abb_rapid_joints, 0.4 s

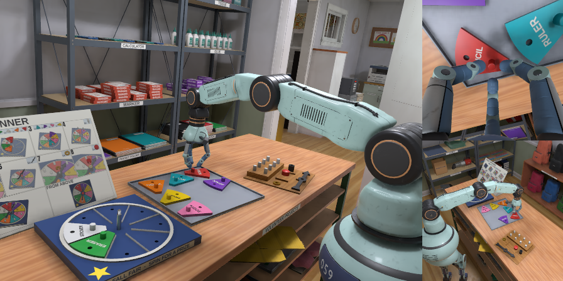R joints 64 72 35 5 71 -47, 293 -638 50, 0 0 -100, 94 -33 0, 25, tips 0 -20 146, 18 10 146, -18 11 146. Torso joints 306. Base. Camera 570 582 502, -26 -93 -27, -97 24 10
MoveAbsJ [64.3,71.8,35.0,5.5,71.1,-46.6], vmax, fine, tool0;
g_MoveTo 25.0;
Set_thumb [0.0,-20.5,146.3];
Set_index [17.5,10.4,146.3];
Set_middle [-17.7,10.6,146.2];
Set_torso [305.6];
Set_base [0.0,0.0,0.0];

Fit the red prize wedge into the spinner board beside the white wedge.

MoveAbsJ [64.4,73.9,33.2,5.5,70.8,-46.7], vmax, fine, tool0;
g_MoveTo 23.9;
Set_thumb [0.0,-18.5,146.3];
Set_index [15.6,9.4,146.3];
Set_middle [-16.1,9.6,146.2];
